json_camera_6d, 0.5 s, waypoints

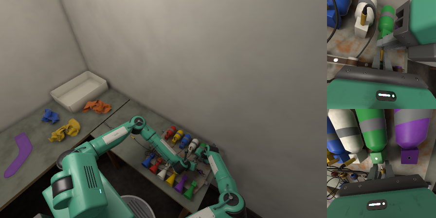R 243 365 1163, -27 48 84, 77 62 -11, 22. L 218 383 1141, 55 15 82, 79 20 -58, 10. Base. Camera 1145, 1 -65 -76
{"right": {"position": [0.243, 0.365, 1.163], "rotation": [0.572, -0.619, 0.538, 0.775, 0.623, -0.106], "gripper": 0.022}, "left": {"position": [0.218, 0.383, 1.141], "rotation": [0.254, -0.967, 0.010, 0.792, 0.202, -0.576], "gripper": 0.010}, "base": [0.000, 0.000, 0.000]}

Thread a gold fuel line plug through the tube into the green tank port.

{"right": {"position": [0.288, 0.359, 1.089], "rotation": [0.488, -0.483, 0.727, 0.775, 0.622, -0.107], "gripper": 0.022}, "left": {"position": [0.226, 0.369, 1.140], "rotation": [0.232, -0.971, -0.056, 0.781, 0.220, -0.584], "gripper": 0.000}, "base": [0.000, 0.000, 0.000]}
